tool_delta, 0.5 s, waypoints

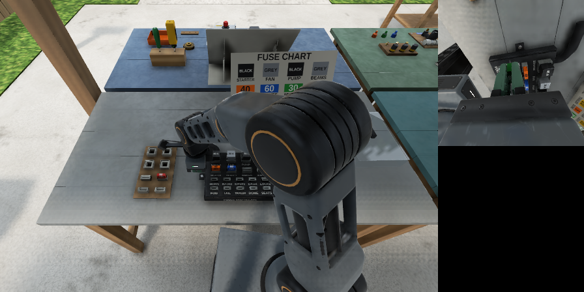R -67 587 345, -1 100 0, 0 0 100, 8. Base. Head 8 54. Camera 703, 0 81 59, 100 0 0

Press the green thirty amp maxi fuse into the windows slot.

R376523505500499501492 B500500500 E500500
